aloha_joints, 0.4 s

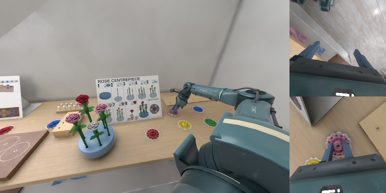R joints 114 95 -126 75 -72 67 -57, 374 -617 25, 28 19 -94, 54 -84 -1, 30. L joints 130 78 -114 124 -74 99 -134, 338 331 189, 0 0 -100, 0 100 0, 110. Torso joints 324. Base. Head -43 30. Camera 96 -62 477, 64 -59 -50, -68 -73 0
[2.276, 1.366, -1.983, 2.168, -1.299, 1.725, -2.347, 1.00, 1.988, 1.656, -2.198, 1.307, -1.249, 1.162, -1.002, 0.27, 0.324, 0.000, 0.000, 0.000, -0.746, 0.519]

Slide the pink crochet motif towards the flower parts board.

[2.277, 1.366, -1.983, 2.168, -1.299, 1.725, -2.347, 1.00, 1.950, 1.580, -2.236, 1.170, -1.141, 1.133, -1.102, 0.13, 0.324, 0.000, 0.000, 0.000, -0.745, 0.520]
